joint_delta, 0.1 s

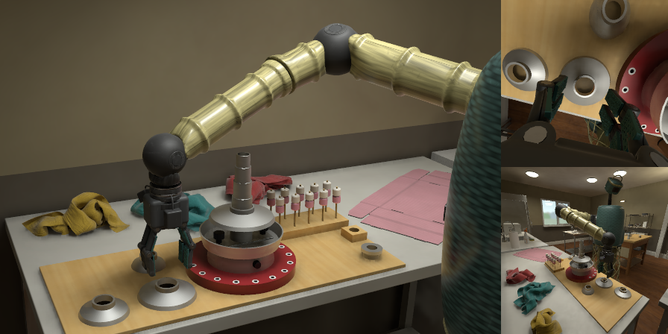R joints 100 13 66 92 100 68 -76, 728 112 92, 0 0 -100, -49 -87 0, 68. Torso joints 776. Base. Camera -53 1019 715, 51 -79 -33, -84 -55 3

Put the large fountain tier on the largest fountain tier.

R495499497497496496499500 B500500500
